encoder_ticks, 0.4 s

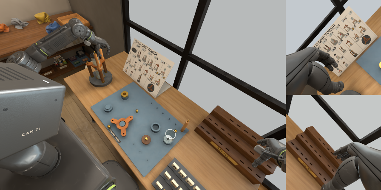R joints 131 80 -118 97 -93 66 -162, 519 -442 335, 0 0 -100, 100 0 0, 81, tips 13 -10 103, 18 89 104, 3 90 105, -11 90 102, -24 88 86. L joints 90 79 -72 95 89 -72 2, 523 426 334, 0 1 -100, -97 23 0, 33, tips 13 -17 104, 20 -62 106, 5 -62 105, -9 -35 54, -18 -33 50. Torso joints 750. Base. Camera 141 -205 820, 48 39 -78, 66 -75 3
3537,2957,705,3156,994,2799,204,81,13,-10,103,18,89,104,3,90,105,-11,90,102,-24,88,86,3074,2947,1231,3125,3066,1234,2072,33,13,-17,104,20,-62,106,5,-62,105,-9,-35,54,-18,-33,50,750,0,0,2048

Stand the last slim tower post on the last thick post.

3537,2958,705,3157,994,2798,204,81,13,-10,103,18,89,104,3,90,105,-11,90,102,-24,88,86,3078,2859,1180,3248,2993,1271,2248,32,13,-17,104,20,-62,105,5,-62,105,-9,-34,56,-18,-33,49,750,0,0,2048
